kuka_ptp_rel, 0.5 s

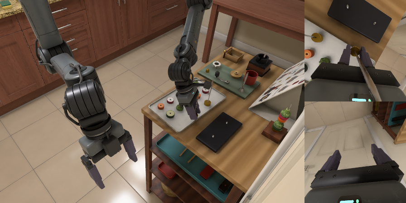R joints -4 -3 9 115 16 -91 -25, 455 -308 232, 34 0 -94, 0 100 0, 94. L joints 18 30 -72 93 -3 -69 -86, 389 130 52, 41 14 -90, 32 -95 0, 29. Torso joints 771. Base. Camera 725 -443 760, -51 49 -71, 69 72 0

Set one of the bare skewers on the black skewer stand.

R: PTP_REL {A1 -0.19, A2 -0.06, A3 -0.15, A4 0.06, A5 0.04, A6 0.08, A7 0.10}
L: PTP_REL {A1 5.56, A2 -23.49, A3 13.84, A4 -28.23, A5 7.31, A6 -12.09, A7 13.66}
L: GRIP(0.4)
